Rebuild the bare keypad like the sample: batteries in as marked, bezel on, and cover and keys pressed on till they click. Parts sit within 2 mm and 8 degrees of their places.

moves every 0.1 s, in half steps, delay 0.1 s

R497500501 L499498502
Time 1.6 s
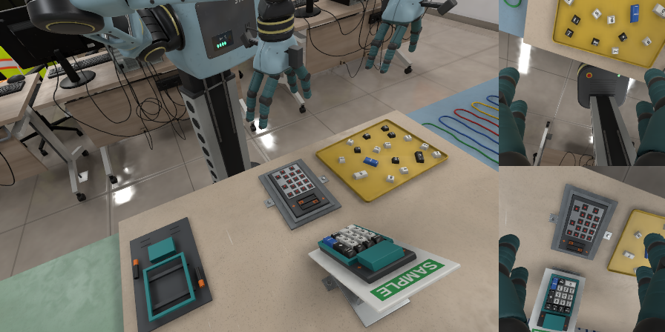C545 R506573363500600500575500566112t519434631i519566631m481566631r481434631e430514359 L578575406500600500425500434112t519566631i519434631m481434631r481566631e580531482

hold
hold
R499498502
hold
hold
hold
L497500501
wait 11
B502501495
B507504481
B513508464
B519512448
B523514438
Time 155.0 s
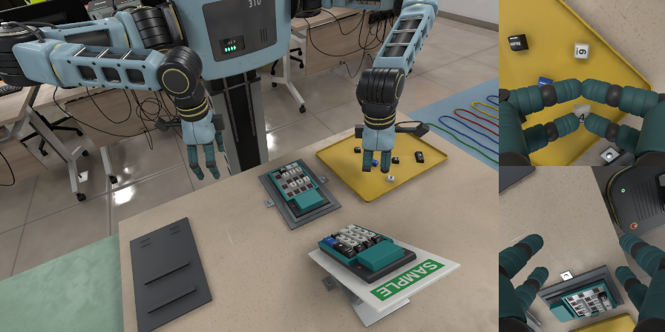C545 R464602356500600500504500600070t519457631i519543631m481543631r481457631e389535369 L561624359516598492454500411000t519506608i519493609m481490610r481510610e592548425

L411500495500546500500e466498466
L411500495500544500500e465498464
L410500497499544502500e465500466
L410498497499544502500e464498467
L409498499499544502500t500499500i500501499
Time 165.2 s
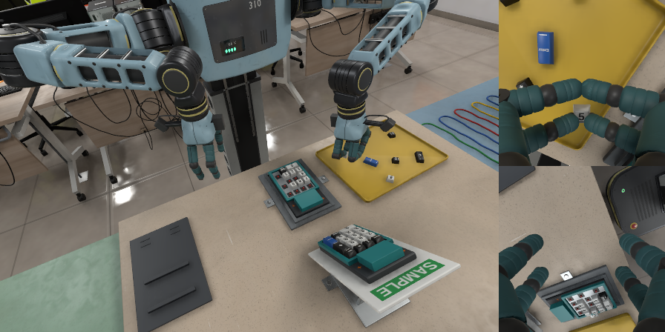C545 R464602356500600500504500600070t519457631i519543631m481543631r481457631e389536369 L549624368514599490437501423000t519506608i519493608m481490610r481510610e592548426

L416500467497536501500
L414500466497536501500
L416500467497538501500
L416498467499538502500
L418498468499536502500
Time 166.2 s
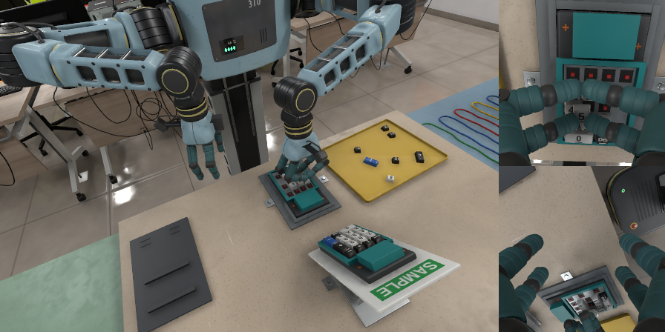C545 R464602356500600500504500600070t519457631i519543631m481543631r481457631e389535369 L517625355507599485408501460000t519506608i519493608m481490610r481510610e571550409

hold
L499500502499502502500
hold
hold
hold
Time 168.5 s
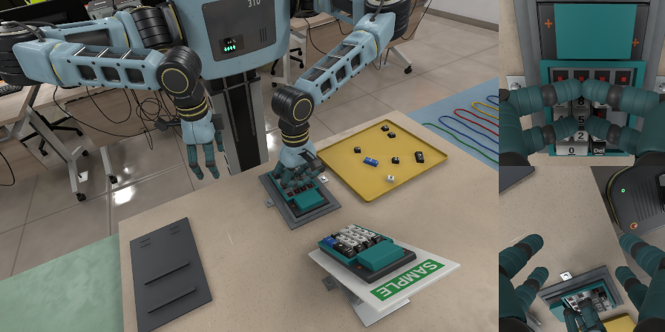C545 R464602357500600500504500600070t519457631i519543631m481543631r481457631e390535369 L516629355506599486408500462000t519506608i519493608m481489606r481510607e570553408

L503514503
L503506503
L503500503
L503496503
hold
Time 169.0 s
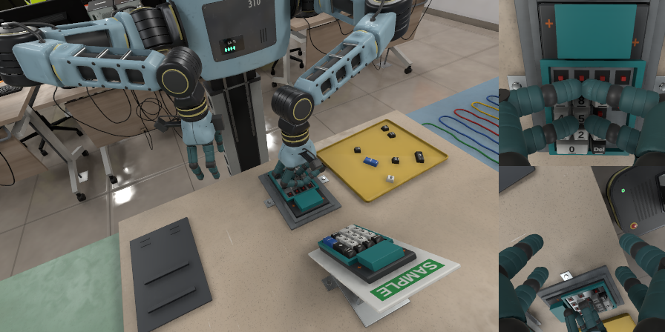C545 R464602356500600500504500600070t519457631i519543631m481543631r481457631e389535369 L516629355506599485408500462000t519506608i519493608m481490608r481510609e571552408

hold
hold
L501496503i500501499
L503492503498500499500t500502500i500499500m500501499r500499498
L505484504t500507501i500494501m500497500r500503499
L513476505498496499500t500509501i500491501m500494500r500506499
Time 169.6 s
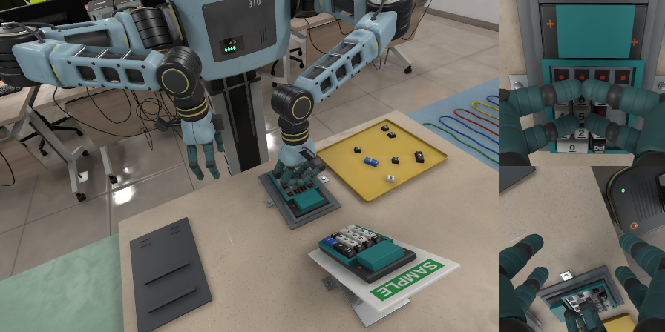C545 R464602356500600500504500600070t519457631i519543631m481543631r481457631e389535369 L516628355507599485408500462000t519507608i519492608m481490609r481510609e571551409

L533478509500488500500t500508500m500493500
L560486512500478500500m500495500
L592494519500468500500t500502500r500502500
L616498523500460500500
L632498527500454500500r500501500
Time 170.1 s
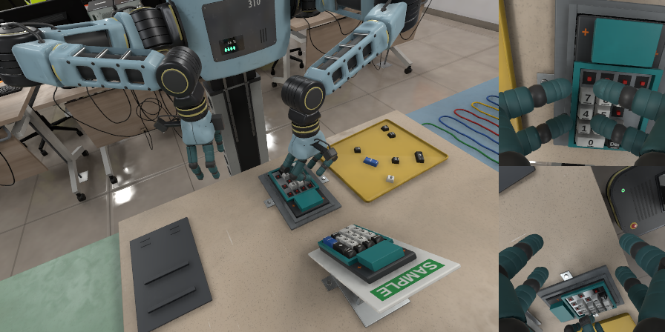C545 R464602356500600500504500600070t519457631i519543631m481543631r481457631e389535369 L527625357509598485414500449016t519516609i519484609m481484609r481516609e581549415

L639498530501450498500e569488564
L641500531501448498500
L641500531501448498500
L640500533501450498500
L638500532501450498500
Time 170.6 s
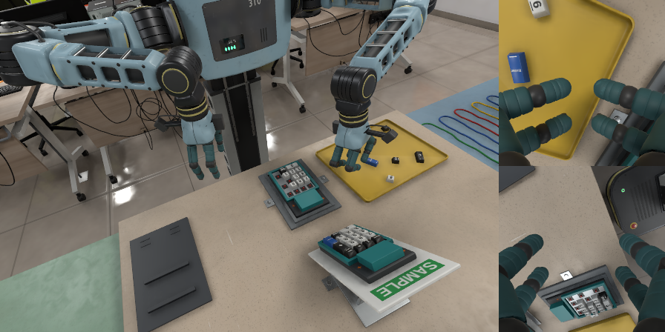C545 R464602356500600500504500600070t519457631i519543631m481543631r481457631e389535369 L557624363513598489438500422017t519517609i519484610m481483609r481517609e595548430

L635504530501452498500
L625510528500454500500
L603520524500462500500
L578532520501470498500
L547540513501482498500
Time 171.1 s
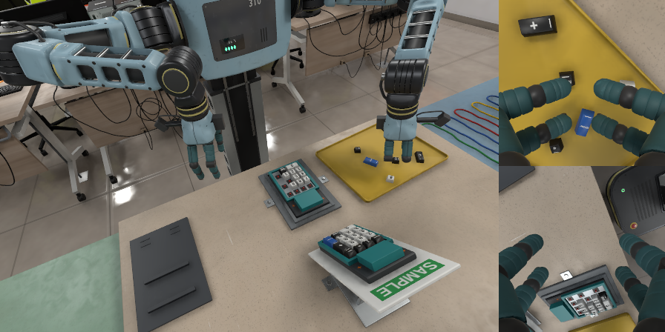C545 R464602356500600500504500600070t519457631i519543631m481543631r481457631e389535369 L584627369516599494467500406017t519517609i519484610m481483609r481517609e601549441

L523540507
L507530503
L501518503e496502490
L499508502
hold
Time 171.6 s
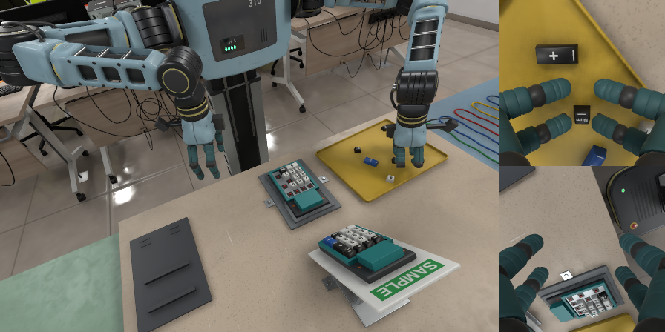C545 R464602356500600500504500600070t519457631i519543631m481543631r481457631e389535369 L588634370517598496472500404017t519517609i519484610m481483609r481517609e601551441

hold
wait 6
Lt500495500i500505500m500505500r500495500
hold
Lt500495500i500505500m500505500r500495500
Lt500495500i500505500m500505500r500495500
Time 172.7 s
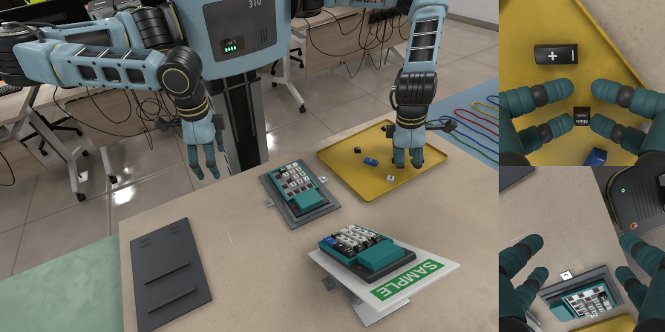C545 R464602356500600500504500600070t519457631i519543631m481543631r481457631e389535369 L588634370517598495472500404010t519513609i519487610m481486609r481514609e601551440

Lt500495500i500505500m500505500r500495500
Lt500495500i500505500m500500499r500501500
L497500501t500495500i500505500m500499500r500501500
Lt500499498i500503497m500505496r500495496
L499498502t500501499i500501498m500504498r500496498
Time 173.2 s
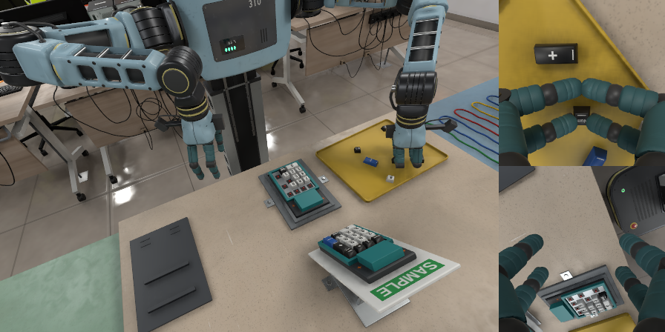C545 R464602356500600500504500600070t519457631i519543631m481543631r481457631e389535369 L588634370517598495472500404000t519506609i519493610m481489609r481511609e601551440

L499492502t500499498i500502497m500505498r500495498
L499478502500498500500
L495460502500494500500i500502499
L485450500500484500500t500499500
L473450497500472500500m500504498r500496498
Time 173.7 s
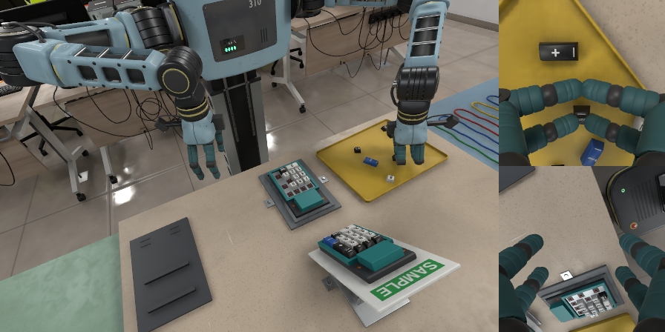C545 R464602356500600500504500600070t519457631i519543631m481543631r481457631e389535369 L587629370517598496476500403000t519506608i519493609m481490609r481510609e601549441

L457462495500456500500
L442478493500440500500
L431490493501428498500
L425498492500422500500
L421498493500418500500
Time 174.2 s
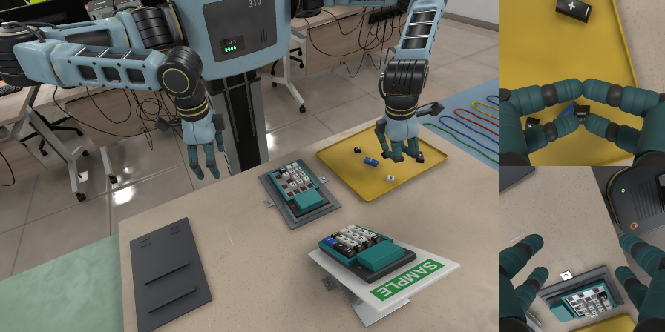C545 R464602356500600500504500600070t519457631i519543631m481543631r481457631e389535369 L575624369518598503519500402000t519507609i519493609m481490610r481510610e597548433

L417500491500418500500e462504445
L415500490500418500500
L415500490500418500500
L413498490499418502500
L411498489499418502500
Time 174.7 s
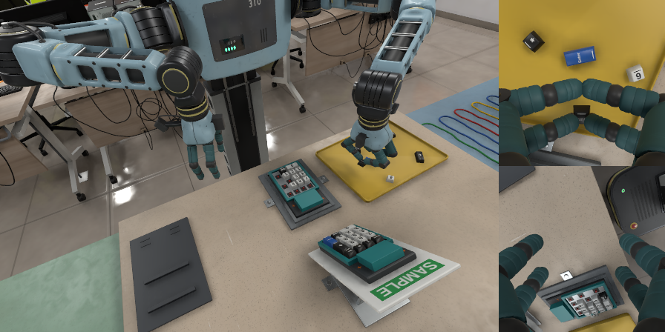C545 R464602356500600500504500600070t519457631i519543631m481543631r481457631e389535369 L557624366513598513572500430000t519507609i519493609m481490610r481510610e589550422

L410498486499418502500
L410500486500418500500
L412498483500418500500
L410500482500418500500
L410500482499418502500
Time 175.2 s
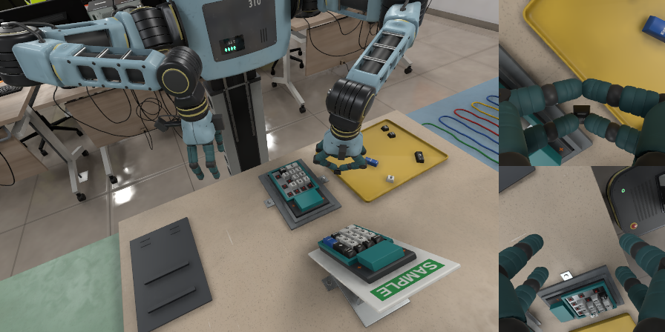C545 R464602356500600500504500600070t519457631i519543631m481543631r481457631e389535369 L538624362503598518599500484000t519507609i519493609m481490610r481510610e579553414

L413500481499420502500
L423502483499430502500
L437504484497442501500
L455504488497458501500
L473502493497474501500
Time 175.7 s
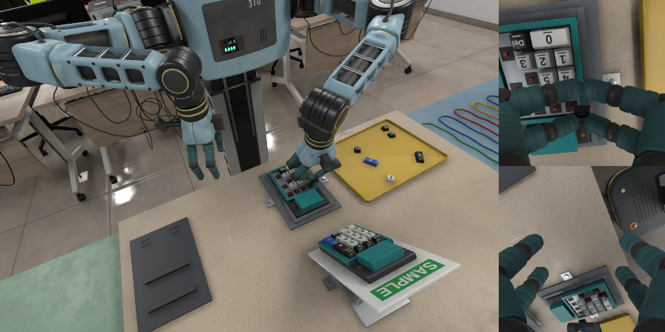C545 R464602356500600500504500600070t519457631i519543631m481543631r481457631e389535369 L522624358494598517594500533000t519507609i519493609m481490610r481510610e571555409

L486500498499486502500
hold
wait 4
L503500503
hold
hold
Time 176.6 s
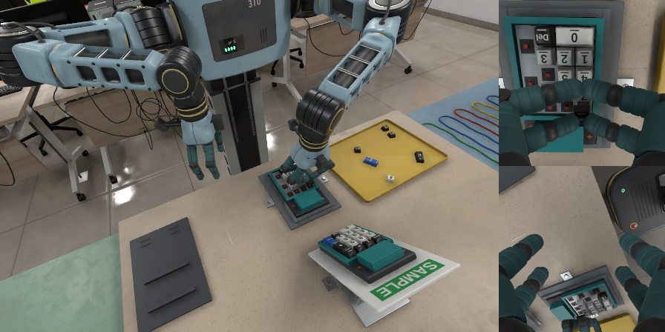C545 R464602356500600500504500600070t519457631i519543631m481543631r481457631e389535369 L520625358493598516592500539000t519507609i519493609m481490610r481510610e570555408

L503498503
hold
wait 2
L501502503
L502506501
L502514501500502500500
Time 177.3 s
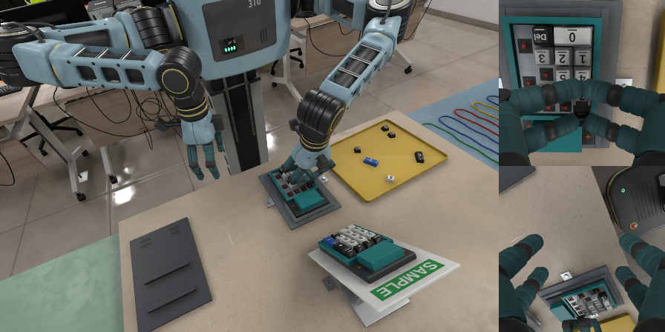C545 R464602356500600500504500600070t519457631i519543631m481543631r481457631e389535369 L520625358493598516592500539000t519507609i519493609m481490610r481510610e570555408

L502520501
L501526503
L501526503
L501524503498500499500
L501528503
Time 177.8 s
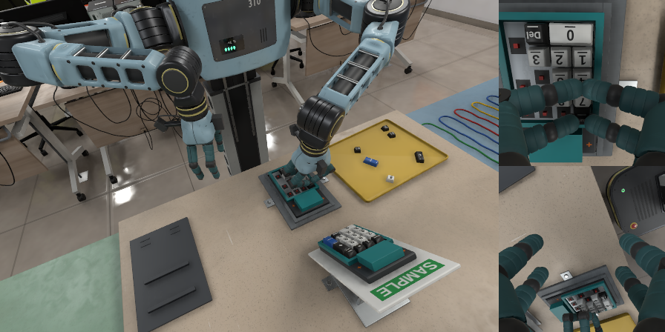C545 R464602357500600500504500600070t519457631i519543631m481543631r481457631e389535369 L520629357493598516592500538000t519507609i519493609m481490608r481510608e569557408

L501526503
hold
hold
Lm500504501
L503514503
L503506503
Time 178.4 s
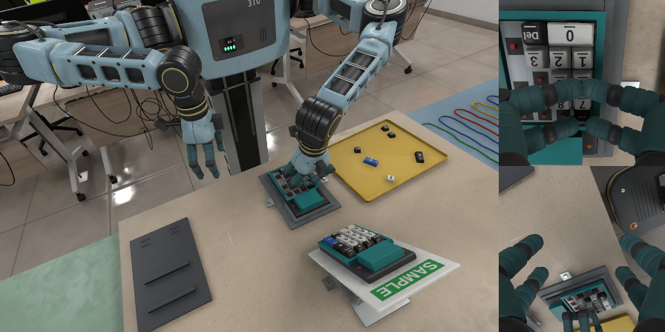C545 R464602357500600500504500600070t519457631i519543631m481543631r481457631e390535369 L520629357494599514592500538000t519507609i519493609m481490606r481511606e569557408

L503498503
L503494503
hold
hold
hold
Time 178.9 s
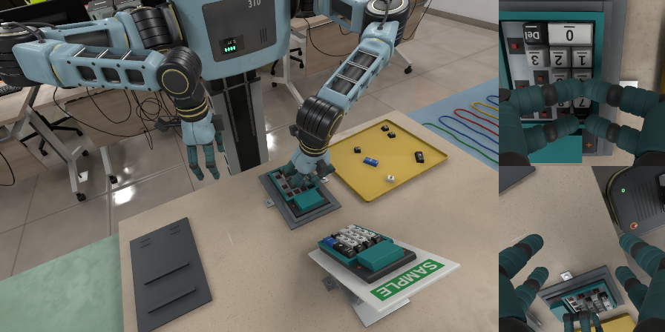C545 R464602356500600500504500600070t519457631i519543631m481543631r481457631e389535369 L520629357493599516593500538000t519507609i519493609m481490609r481510609e570557408

L501500503
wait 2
L501496503t500500499i500501499m500503498r500497498
L503492503t500504500i500497500m500499499r500501499
L504482506t500508500i500492500m500495499r500505499
L511476511t500509501i500490501m500493500r500507500
L529478525500502500500i500492500
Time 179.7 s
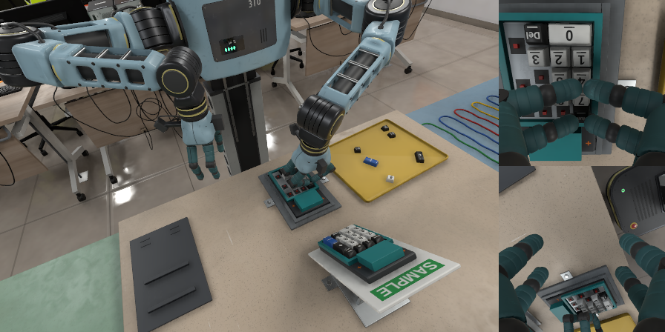C545 R464602356500600500504500600070t519457631i519543631m481543631r481457631e389535369 L521627358493598516593500538006t519512609i519489609m481488609r481512609e571556409

L548486540500504500500i500496500e549484527
L575494560500506500500t500501500m500499500r500501500e575482549
L592498575500508500500
L604500587502510501500
L610498589502510501500
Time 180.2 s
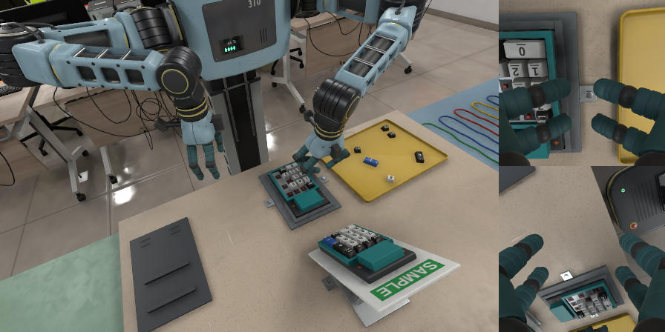C545 R464602356500600500504500600070t519457631i519543631m481543631r481457631e389535369 L534625368494599515594501535017t519516609i519484609m481483609r481517609e586552420

L612500590503510499500
L611500592503510499500
L611500592503510499500
L611500592503510499500
L611500592503510499500
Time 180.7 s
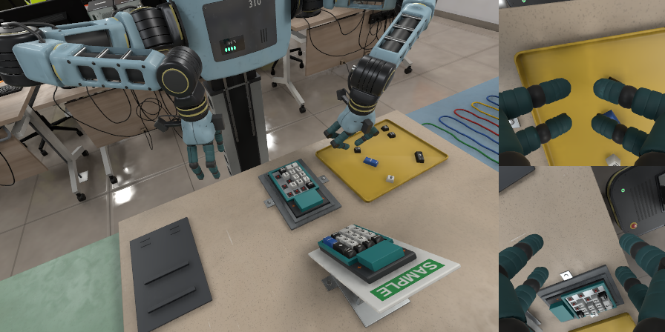C545 R464602356500600500504500600070t519457631i519543631m481543631r481457631e389535369 L557624387495599516596501528017t519516609i519484609m481483609r481517609e602551443

L610500589503510499500
L608504589503508499500
L602508584501508498500
L586522573501508498500
L566532556
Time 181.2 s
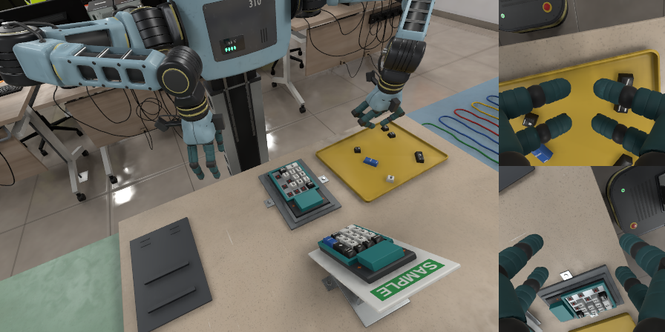C545 R464602356500600500504500600070t519457631i519543631m481543631r481457631e389535369 L580625405496599516598501521017t519516609i519484609m481483609r481517609e607551468

L542542535503504499500
L521542517
L508532508
L503520503
hold
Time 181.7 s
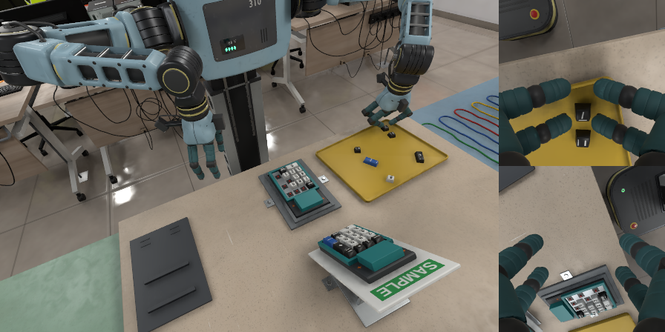C545 R464602356500600500504500600070t519457631i519543631m481543631r481457631e389535369 L587633411496598517598500519017t519516609i519484609m481483609r481517609e607553471

hold
hold
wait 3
L496498500e501492492
hold
hold
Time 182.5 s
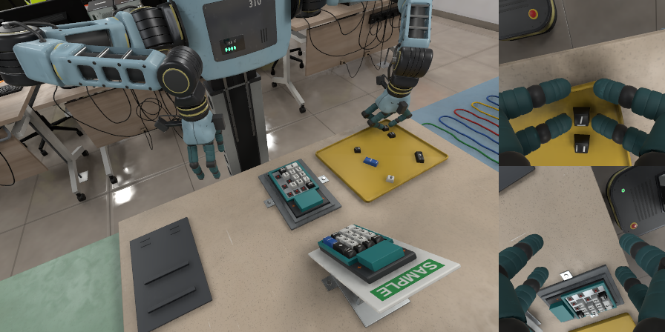C545 R464602356500600500504500600070t519457631i519543631m481543631r481457631e389535369 L587634411497599517598500519017t519516609i519484609m481483609r481517609e607552471

L497500501
hold
hold
Lt500495500i500505500m500505500r500495500
hold
Lt500495500i500505500m500505500r500495500
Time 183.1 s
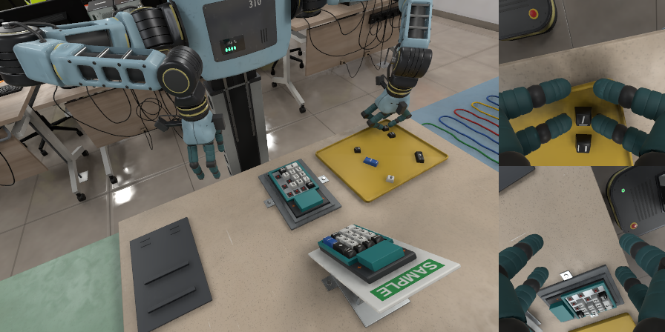C545 R464602356500600500504500600070t519457631i519543631m481543631r481457631e389535369 L587634411497599517598500519013t519514609i519486609m481485609r481515609e607552471

Lt500495500i500505500m500505500r500495500
Lt500495500i500505500m500505500r500495500
Lt500495500i500505500m500500499r500501500
Lt500495500i500505500m500499499r500501499
Lt500499498i500502498m500504497r500496497
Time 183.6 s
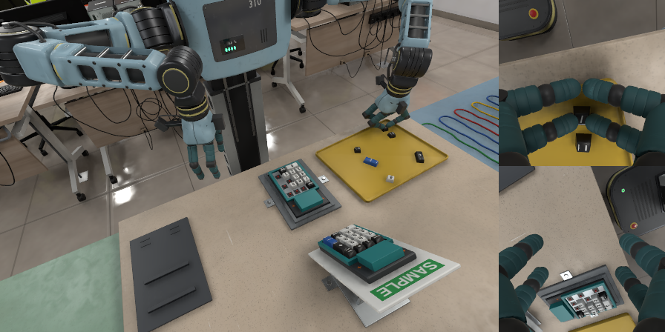C545 R464602356500600500504500600070t519457631i519543631m481543631r481457631e389535369 L587634411497599517598500519000t519507609i519492609m481489610r481512610e607552471

L499498502t500500498i500501498m500504498
L499492502t500499499i500502498m500505499r500495499
L497478501500502500500r500496499
L496462498500504500500t500499500
L490452492500514500500t500499499m500504498r500496498
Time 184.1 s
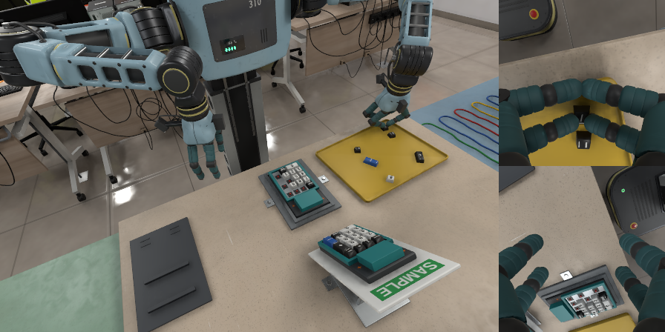C545 R464602356500600500504500600070t519457631i519543631m481543631r481457631e389535369 L587631411497599517598500518000t519506609i519493609m481490610r481510610e607551472

L481452483500526500500
L470464474500544500500
L459478463500558500500
L452490454500570500500
L446496447500578500500
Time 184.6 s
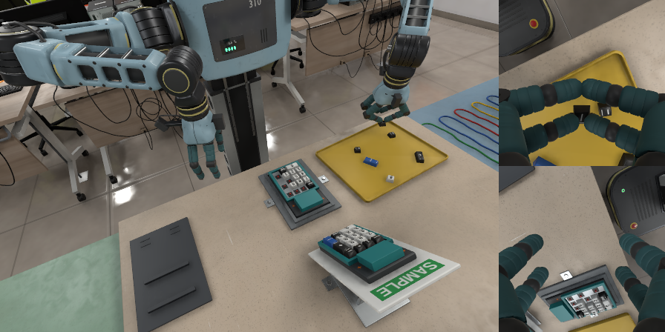C545 R464602356500600500504500600070t519457631i519543631m481543631r481457631e389535369 L581624405502599517599500485000t519506609i519493609m481490610r481510610e607550464

L445498444500580500500
L443500444500580500500
L442500443500580500500e479494415
L440498440499582502500e474494417
L440498440497582501500e470492422
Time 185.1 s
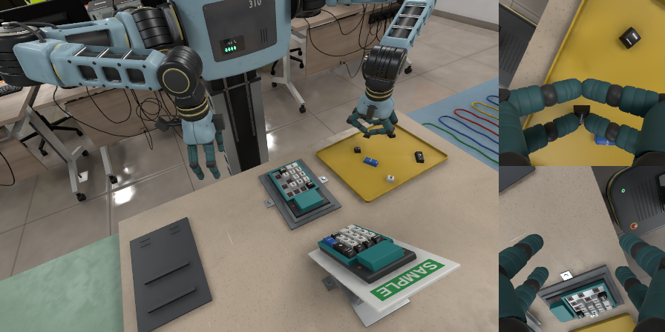C545 R464602356500600500504500600070t519457631i519543631m481543631r481457631e389535369 L569624392512598514573501432000t519506609i519493609m481490610r481510610e603549446

L441498438497582501500
L439500438498580499500
L438500437498580499500
L433500437497580501500
L433498437497582501500
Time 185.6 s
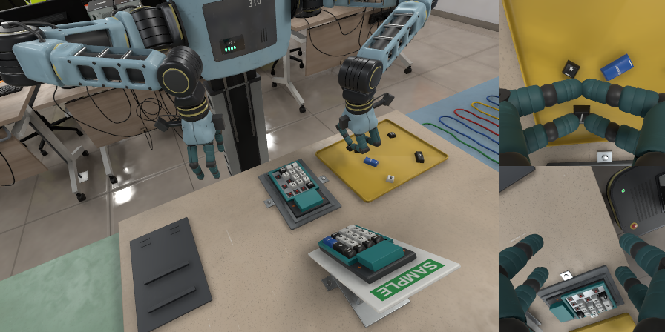C545 R464602356500600500504500600070t519457631i519543631m481543631r481457631e389535369 L556624378517598505521501402000t519506609i519493609m481490610r481510610e595549430

L431498436499582502500
L431498436499580502500
L429498436497580501500
L428498435497580501500
L427498437497582501500
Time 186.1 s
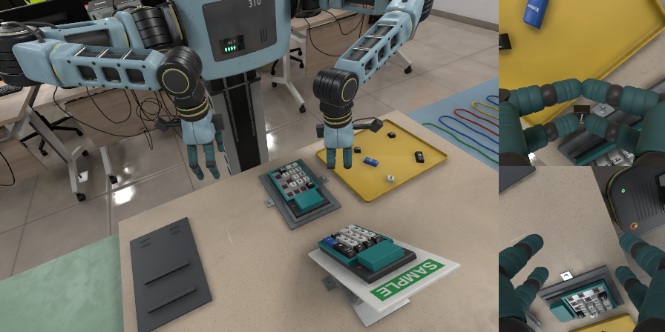C545 R464602356500600500504500600070t519457631i519543631m481543631r481457631e389535369 L543624365516599496467501405000t519506609i519493609m481490610r481510610e587549420

L424498438497582501500
L425500440497580501500e442500458
L426500443497576501500
L435502449497568501500
L445502460497558501500
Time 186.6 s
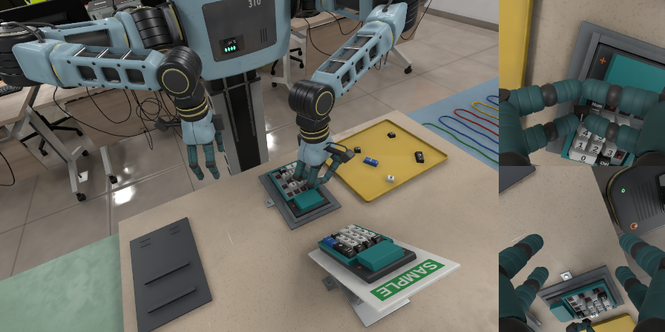C545 R464602356500600500504500600070t519457631i519543631m481543631r481457631e389535369 L525624350510599487417501444000t519506609i519493609m481490610r481510610e572550409

L462502471497542501500
L476502484497526501500
L490500494
hold
hold
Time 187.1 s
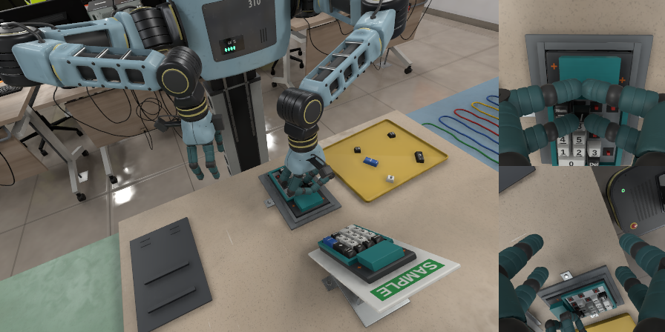C545 R464602356500600500504500600070t519457631i519543631m481543631r481457631e389535369 L519625346507599485408501461000t519506609i519493609m481490610r481510610e568551407

L501498503499500502500
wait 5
L503500503
hold
hold
hold
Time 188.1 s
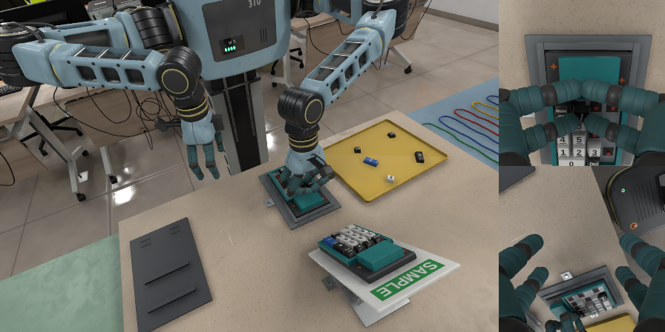C545 R464602356500600500504500600070t519457631i519543631m481543631r481457631e389535369 L519625346507599484408500461000t519506609i519493609m481490610r481510610e568551407

L503500503
L505504504500502500500
L505512504
L505520504
L503524503
L501526503
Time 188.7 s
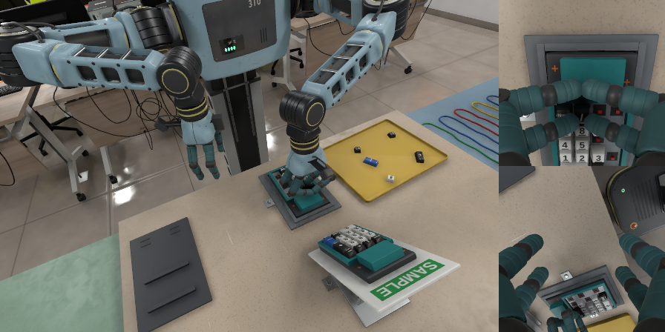C545 R464602356500600500504500600070t519457631i519543631m481543631r481457631e389535369 L520628346507599484407500462000t519506609i519493609m481491609r481508608e568552407

L500524504
L500526504
L499526502
hold
hold
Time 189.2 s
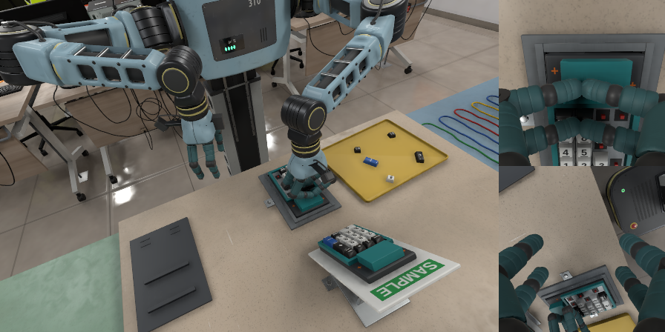C545 R464602357500600500504500600070t519457631i519543631m481543631r481457631e389535369 L521629346506599485407500462000t519506609i519493609m481492604r481505603e568554407

L497518503r500502505
L497512503t500494495i500509493m500508498r500495500
L497504503t500489490i500516485m500515491r500489494
L497496503t500487488i500519481m500518487r500486490
L497492503r500487491
